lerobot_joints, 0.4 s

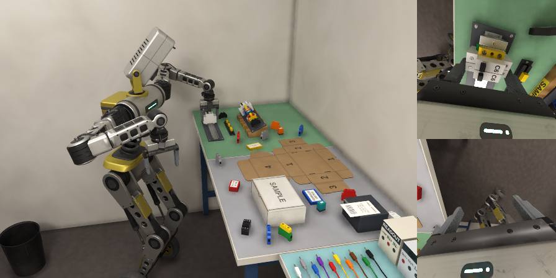R joints 107 79 -90 130 -77 101 -86, 310 -303 175, 0 0 -100, -67 -74 -1, 110. L joints 80 119 -94 121 88 -76 -59, 202 502 47, 0 0 -100, 86 50 0, 79. Torso joints 399. Base. Camera 951 -1392 896, -34 83 -44, 93 36 -4
{"right_j1.pos": 107.4, "right_j2.pos": 79.3, "right_j3.pos": -90.2, "right_j4.pos": 129.9, "right_j5.pos": -76.5, "right_j6.pos": 100.7, "right_j7.pos": -85.8, "right_grip.pos": 100, "left_j1.pos": 79.9, "left_j2.pos": 119.5, "left_j3.pos": -94.4, "left_j4.pos": 120.5, "left_j5.pos": 87.9, "left_j6.pos": -76.0, "left_j7.pos": -58.8, "left_grip.pos": 72, "t1.pos": 399.0, "forward.pos": 0.0, "left.pos": 0.0, "turn_left.pos": 0.0}

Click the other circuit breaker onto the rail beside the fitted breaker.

{"right_j1.pos": 107.7, "right_j2.pos": 78.8, "right_j3.pos": -90.1, "right_j4.pos": 129.7, "right_j5.pos": -76.2, "right_j6.pos": 101.0, "right_j7.pos": -85.4, "right_grip.pos": 100, "left_j1.pos": 79.6, "left_j2.pos": 119.4, "left_j3.pos": -95.1, "left_j4.pos": 120.6, "left_j5.pos": 87.6, "left_j6.pos": -75.0, "left_j7.pos": -58.6, "left_grip.pos": 63, "t1.pos": 397.1, "forward.pos": 0.1, "left.pos": 0.0, "turn_left.pos": 0.0}
